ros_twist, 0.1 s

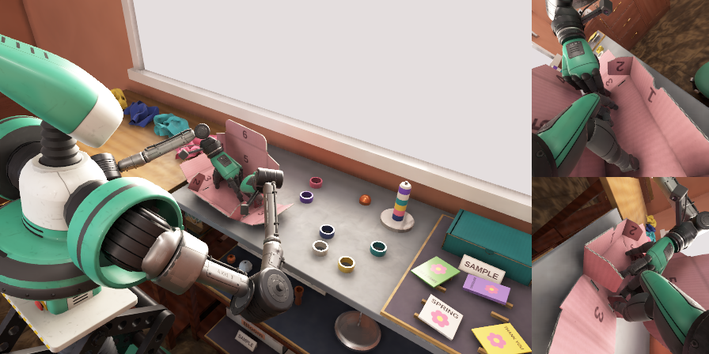R 556 -84 830, 48 0 -88, 3 100 2, 0, tips 16 45 123, 16 56 126, 7 45 63, -11 43 56, -22 42 51. L 545 34 814, 9 -1 -100, 4 100 -1, 69, tips 14 12 122, 13 -100 124, 7 -44 74, -10 -41 66, -22 -39 59. Base. Camera -201 -716 1590, 65 52 -56, 63 -78 0

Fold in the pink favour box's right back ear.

right_twist: {linear: {x: 0.000, y: 0.000, z: 0.000}, angular: {x: 0.00, y: 0.00, z: 0.00}}
right_gripper: {position: 0.000}
right_thumb: {thumb_x: -0.013, thumb_y: 0.003, thumb_z: -0.005}
right_index: {index_x: 0.000, index_y: 0.000, index_z: 0.000}
right_middle: {middle_x: 0.000, middle_y: 0.000, middle_z: 0.000}
right_ring: {ring_x: 0.000, ring_y: 0.000, ring_z: 0.000}
right_little: {little_x: 0.000, little_y: 0.000, little_z: 0.000}
left_twist: {linear: {x: -0.002, y: 0.007, z: 0.125}, angular: {x: -0.01, y: -0.03, z: 0.05}}
left_gripper: {position: 0.059}
left_thumb: {thumb_x: 0.000, thumb_y: 0.000, thumb_z: 0.000}
left_index: {index_x: 0.014, index_y: -0.001, index_z: 0.004}
left_middle: {middle_x: 0.000, middle_y: 0.000, middle_z: 0.000}
left_ring: {ring_x: 0.000, ring_y: 0.000, ring_z: 0.000}
left_little: {little_x: 0.000, little_y: 0.000, little_z: 0.000}
cmd_vel: {linear: {x: 0.000, y: 0.000}, angular: {z: 0.00}}
